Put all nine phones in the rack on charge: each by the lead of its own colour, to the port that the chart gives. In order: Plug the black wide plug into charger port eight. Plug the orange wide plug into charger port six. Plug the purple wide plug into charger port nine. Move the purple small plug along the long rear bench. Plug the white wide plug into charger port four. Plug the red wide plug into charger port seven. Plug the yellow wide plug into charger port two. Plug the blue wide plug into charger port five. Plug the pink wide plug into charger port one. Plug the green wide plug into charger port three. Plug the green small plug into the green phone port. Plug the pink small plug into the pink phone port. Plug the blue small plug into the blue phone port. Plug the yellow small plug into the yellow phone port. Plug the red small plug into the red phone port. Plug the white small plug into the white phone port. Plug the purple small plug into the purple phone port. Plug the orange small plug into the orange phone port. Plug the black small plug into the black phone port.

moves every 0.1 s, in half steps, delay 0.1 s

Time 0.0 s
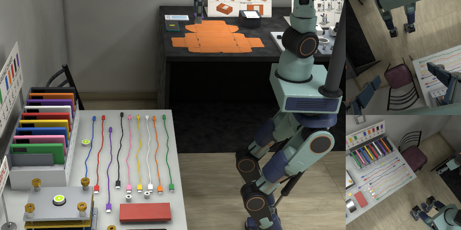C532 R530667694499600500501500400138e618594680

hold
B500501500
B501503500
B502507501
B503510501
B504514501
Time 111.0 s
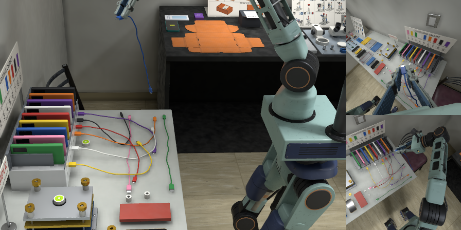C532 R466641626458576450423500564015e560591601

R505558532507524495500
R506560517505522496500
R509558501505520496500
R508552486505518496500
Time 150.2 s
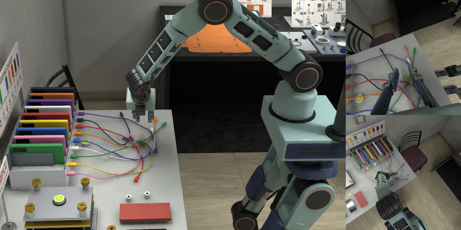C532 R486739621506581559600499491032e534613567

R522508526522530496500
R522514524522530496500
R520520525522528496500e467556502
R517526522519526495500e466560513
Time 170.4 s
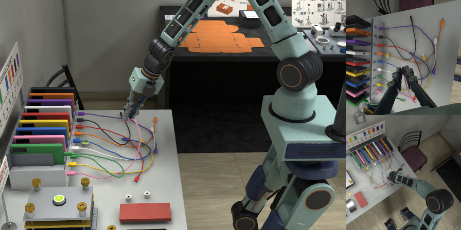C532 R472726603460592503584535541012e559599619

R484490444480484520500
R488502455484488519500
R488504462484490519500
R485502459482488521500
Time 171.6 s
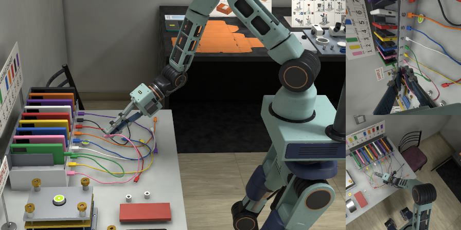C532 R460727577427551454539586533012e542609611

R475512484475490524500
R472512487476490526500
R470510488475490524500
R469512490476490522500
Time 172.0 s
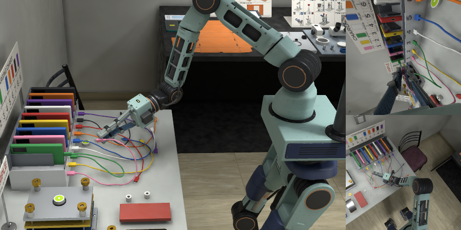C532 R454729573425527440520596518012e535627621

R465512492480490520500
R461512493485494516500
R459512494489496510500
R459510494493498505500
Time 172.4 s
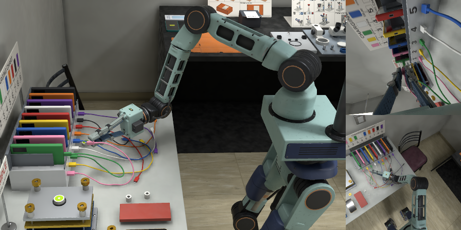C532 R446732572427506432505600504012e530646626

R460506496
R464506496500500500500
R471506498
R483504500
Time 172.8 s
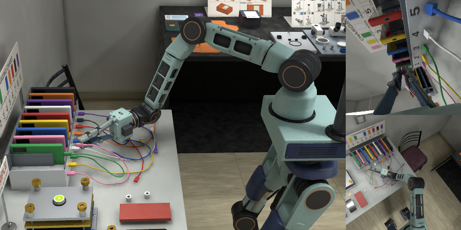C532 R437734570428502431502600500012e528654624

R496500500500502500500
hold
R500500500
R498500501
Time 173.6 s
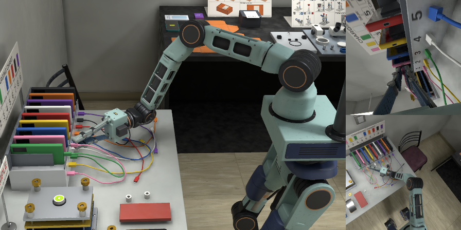C532 R433734571427501431502600500012e527656623

R493496494
R495496493
R497502497
R496504500
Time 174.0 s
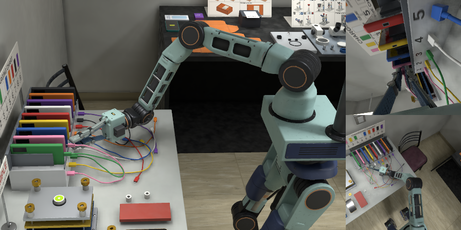C532 R431734570427501431502600500012e526657622

hold
R494500500
R487500500
R481500501
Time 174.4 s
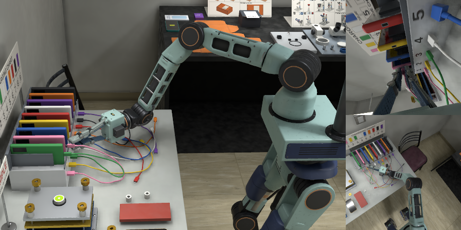C532 R431734570428501431502600499012e526658622

R479500501
R480500499
R485500499
R487500500
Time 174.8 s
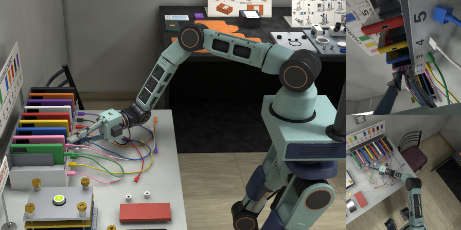C532 R430734570428501430502600499012e526659621

R494500500
R500500500e498492494
hold
hold
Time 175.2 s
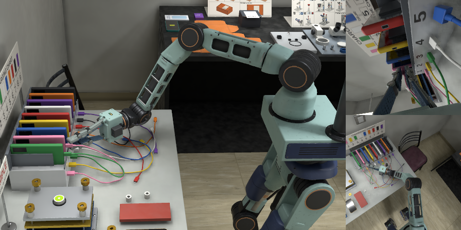C532 R430734570428501431502600499012e526658621

R499500498500500500512
hold
hold
hold
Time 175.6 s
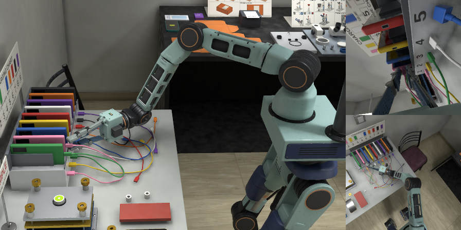C532 R430734570427501431501600499024e525658621

R501500502500500500508
R518500515502500499500
R547500536506500498500
R562498547511500496500
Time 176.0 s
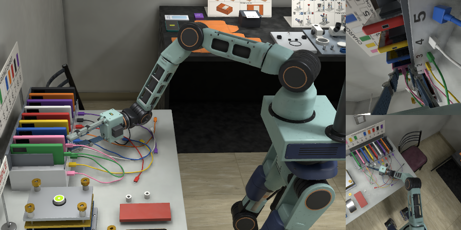C532 R431734571427501431502600500032e526657621

R562498545519498493500
R551500539524498491500
R545500535528498490500
R542502532532496488500
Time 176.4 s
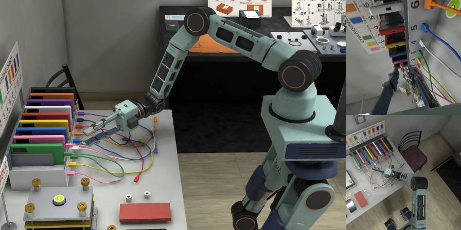C532 R444734580428513432506599513032e531644626

R539502530534496487500
R537502531534498487500
R537502531536498489500
R537502531536498489500
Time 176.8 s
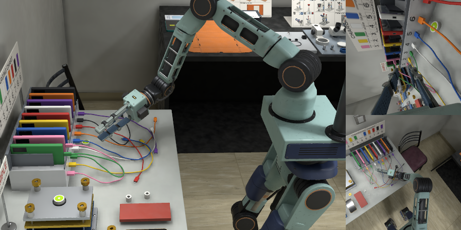C532 R452734587431536437514592536032e535629623

R536500529534498487500
R538500528534498487500
R538500528534498487500
R538498528534498487500
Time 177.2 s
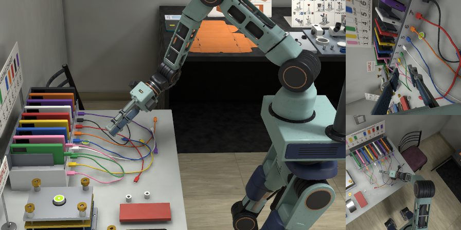C532 R462734595436559450522576561032e542612614

R537496531536498487500
R538494528536498487500
R538494528534498487500e522456451
R536496527534498487500e523462453
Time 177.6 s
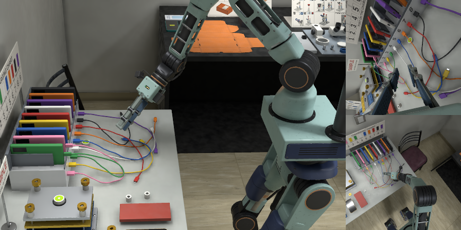C532 R469733601442573465526558577032e546604607

R536494527534498487500e525464459
R538496527534498487500
R536498527536498487500
R532506524534500487500
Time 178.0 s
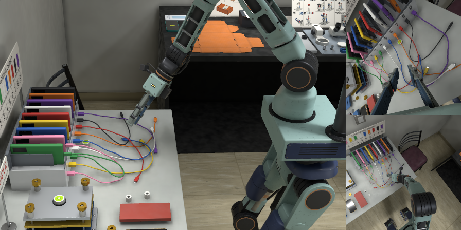C532 R477732607449585484529535589032e551596598

R527514522532500488500
R521524518530500489500
R516534513528498490500
R510528509521498492500
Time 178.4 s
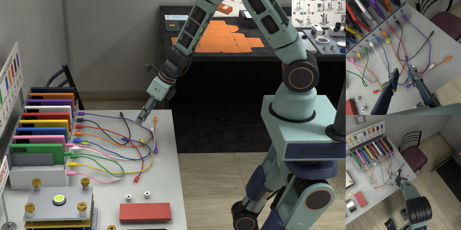C532 R483735612457590505531510595032e551594589

hold
hold
hold
hold
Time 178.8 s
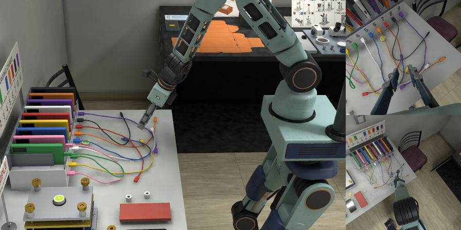C532 R485738613460591513530500595032e547597580

R480528503500500500482
R462556508500498500500
R460564506
R472556504
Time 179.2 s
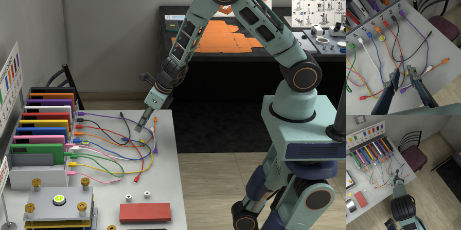C532 R481744614460591512529500596022e541603580

R484546502
R490540502
R494530502
R498522501
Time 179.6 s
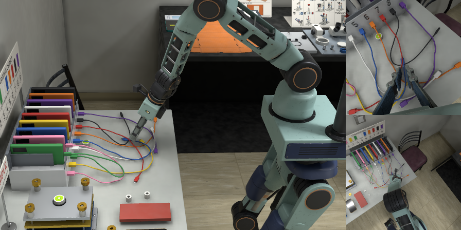C532 R476755614460591512529500596014e533613577

R500512500
hold
hold
R500500500500498500486
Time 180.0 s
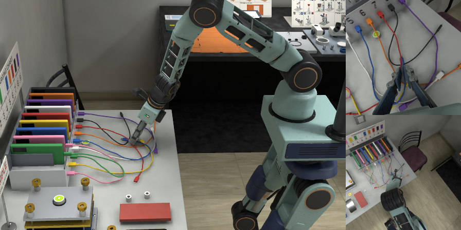C532 R476758615459591512529500596014e531616575

hold
hold
hold
hold
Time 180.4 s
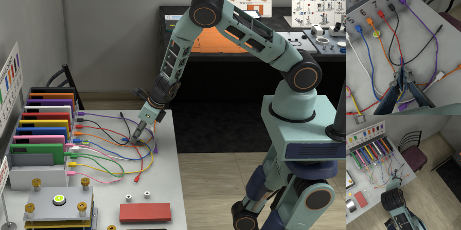C532 R476758615459591512528500596003e531616576

hold
hold
hold
R503488508500508500500
R508480516500514500500
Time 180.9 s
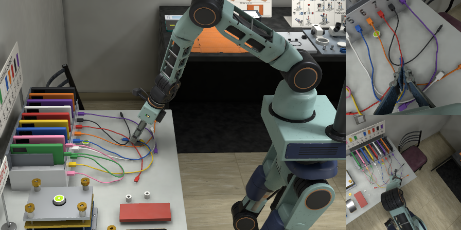C532 R476758615459591512528500596003e531616576

R510482520500520500500
R507488519500526500500
R506496517500532500500
R506500515500534500500
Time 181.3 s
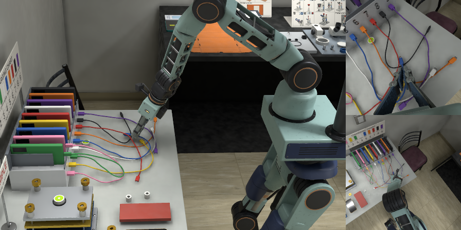C532 R478755618461591517542500591003e533613576

R506502515500536500500
R504504516500536500500
R504506516502536499500
R504506516502536499500
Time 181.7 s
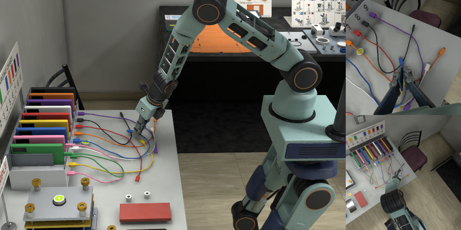C532 R479755622467591527564501577003e533614574

R501506515500532500500
R502510516500528500500
R503512518500522500500
R502512516500516500529e492510518
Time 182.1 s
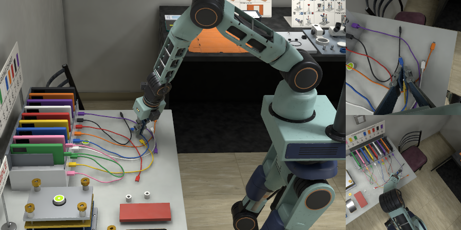C532 R480757625475591534581500558003e531617573

R500506511e495504517
R500502506500502500500e500502504
hold
hold
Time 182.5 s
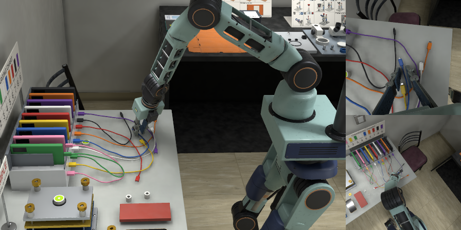C532 R480758628478591536585500552031e530618576

hold
R500498500
R500486500
R502468499
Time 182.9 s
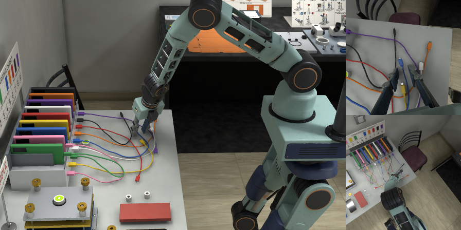C532 R480758628478591536585500552032e530618576

R504438494
R508420488
R505444492
R503482497
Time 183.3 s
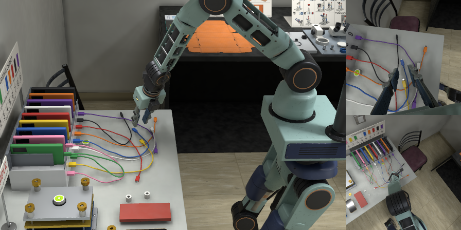C532 R481744626477590536585501553032e537608578

hold
hold
R505494492508498505500
R511486483519496512500
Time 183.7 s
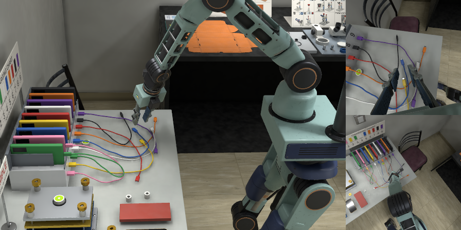C532 R481743626477590537585500552032e539606579

R514486475523496515500
R513490478523496515500
R509496484523496515500e522602319
R507504485525496514500e532630328
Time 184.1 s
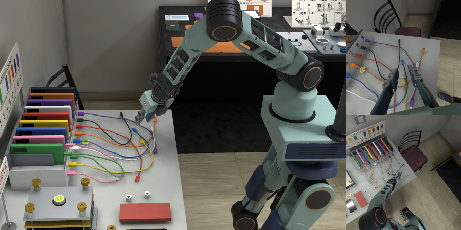C532 R484741622467581549583501556032e540614547

R505514485525496514500e541646351
R503524490523496515500
R502524495518496513500
hold
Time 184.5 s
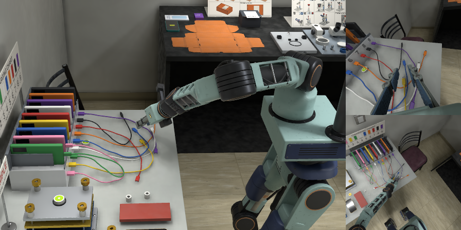C532 R485745619457568560581500558032e548643516

hold
hold
hold
R484510527503500501488e486542503
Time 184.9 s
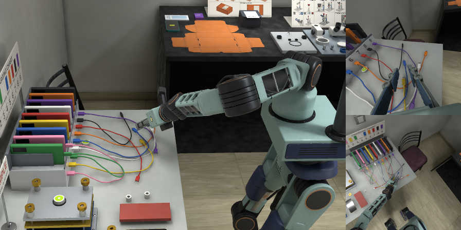C532 R485745619455566561581501559032e551651511

R470520552505500502500e474576510
R466528553505500502500
R472528540503500503500
R481530530503498503500e491574510
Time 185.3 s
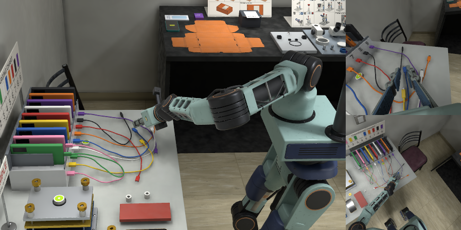C532 R479750628455563563581500559020e546662514

R487532522e500572504
R492530512e501552504
R494526507501500502500e501536504
R497522503e503526501
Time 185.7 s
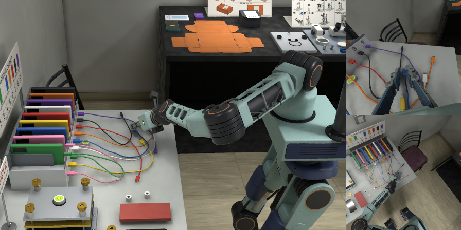C532 R477757632454562563581500559020e544675516

R498516501e501514502
R500510500
hold
R502508499499500498480
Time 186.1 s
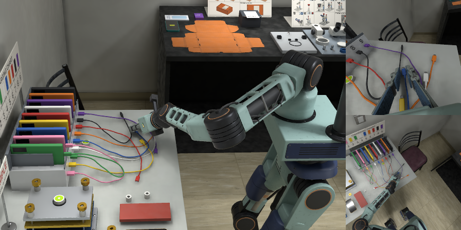C532 R476759632453561564581501559020e544679516

hold
R500508500
hold
hold
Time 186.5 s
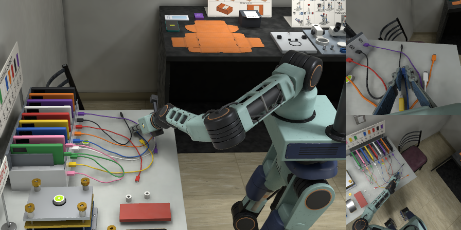C532 R477759632453561564581500559012e544679516

hold
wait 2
R500476500496498500500
R499450498489496498500
R497442497480494497500
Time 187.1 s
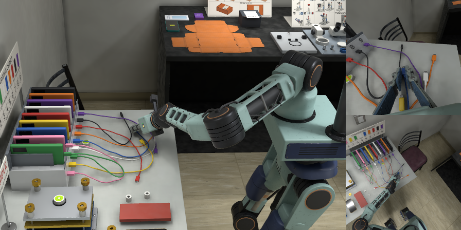C532 R477757632453562563580501559012e544677516

R496452495473494495500
R495460491469494492500
R491466486465492492500e466382568
R489468481465492492500e475388577
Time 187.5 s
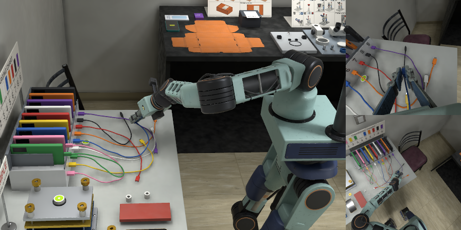C532 R476746631453574548578509562012e537653525

R487468475464490490500e484390583
R481466466464490490500e492406577
R477466462466492489500e498428565
R473466450467490491500e502446552
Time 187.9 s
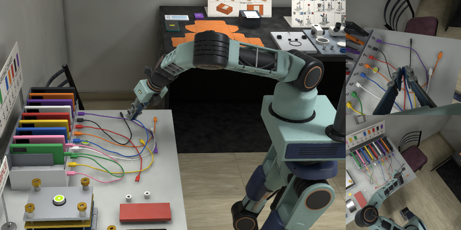C532 R472739625456586524574521563012e533631541

R472466442467490497500e503460542
R470468436468490505500e504466535
R470474436469490514500e503472531
R472484442471490519500e499480532
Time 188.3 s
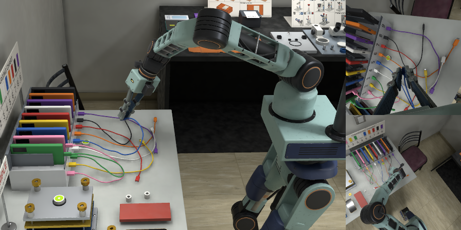C532 R466732613457590499571534562012e534621550

R474488448473490525500e495486534
R480494456474492527500e492496535
R484496461474492527500e486506537
R485500465474492527500
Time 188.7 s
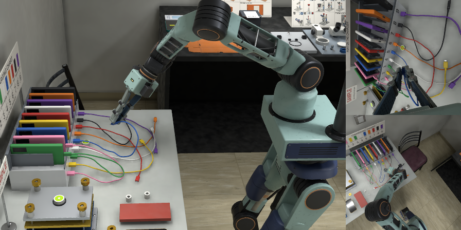C532 R461729601442578476557560556012e532619559

R484502468473494525500
R485504471473494525500
R486506473473492525500
R485506476473492525500
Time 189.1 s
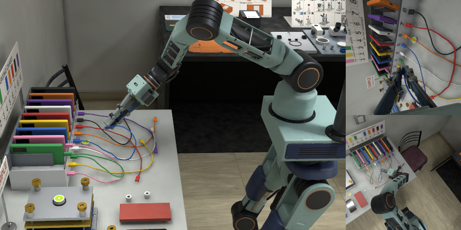C532 R458730595432562461543577546012e528623566

R485506476473492525500e470554545
R483506477472492523500e471560547
R483508477472492523500e473562548
R482508481472492523500e477566547
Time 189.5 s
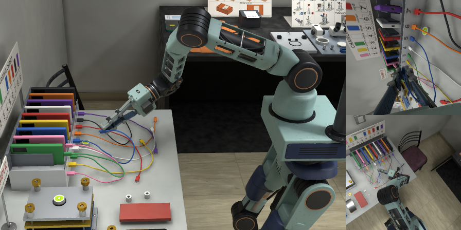C532 R454731589425539446526592531012e522633576

R480508482472492523500
R475508484473492520500
R469506486475492518500e492558552
R465506487480494514500e497548555
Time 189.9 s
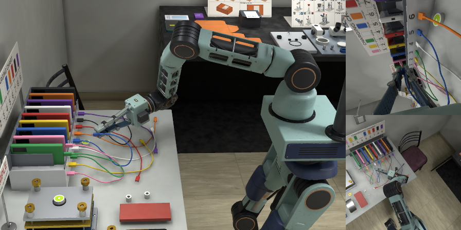C532 R449732585424514436508599512012e518648586

R462506490486496509500
R460504491493498505500
R461504493
R464504494500502500500
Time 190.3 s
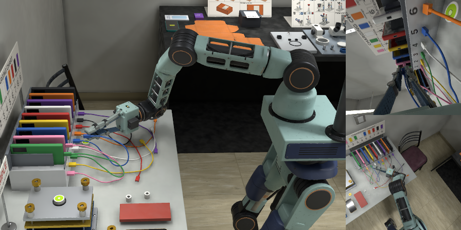C532 R441734583426500432500600500012e517657594

R469502497
R480502499
R494500500500500500500
hold
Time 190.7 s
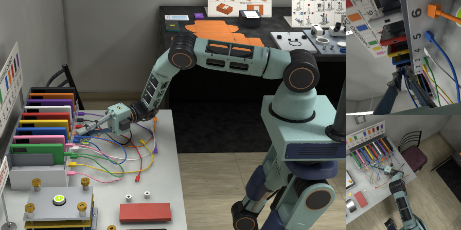C532 R435734582426500433499600500012e517659595

hold
hold
R488500502
R478502504497498499500
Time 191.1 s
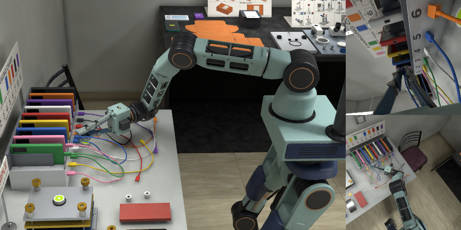C532 R434734582426500433499600500012e517659595

R482502503
R490500497e499504492
R495498493
R495498493
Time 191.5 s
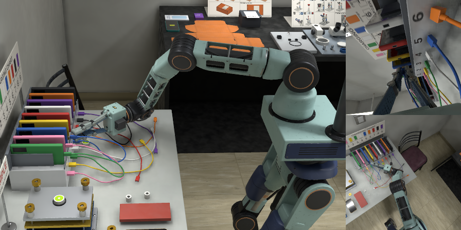C532 R431734581427499432500600499012e517661595

R495500498
R496504500
R496504500
R494502500
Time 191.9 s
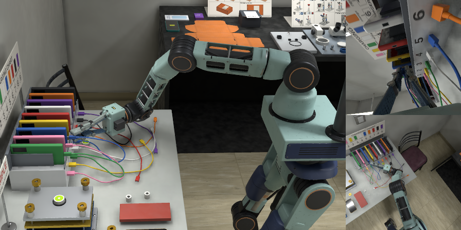C532 R430734581427499432500600499012e517662595

R487500500
R483500500
R478500499
R478500499
